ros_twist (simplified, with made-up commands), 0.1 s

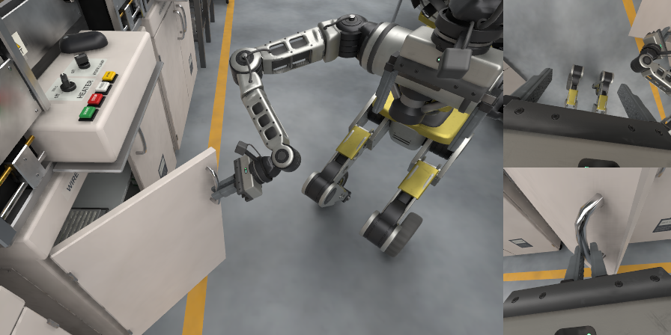R 543 -235 588, 66 -53 -54, -62 -78 0, 12. L 402 95 941, 0 0 -100, 0 -100 0, 110. Camera 834 166 1225, -49 -46 -74, -71 71 2

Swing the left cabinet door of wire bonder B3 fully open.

right_twist: {linear: {x: 0.050, y: 0.237, z: 0.001}, angular: {x: -0.01, y: -0.01, z: -0.03}}
right_gripper: {position: 0.000}
left_twist: {linear: {x: 0.000, y: 0.000, z: 0.000}, angular: {x: 0.00, y: 0.00, z: 0.00}}
left_gripper: {position: 0.110}
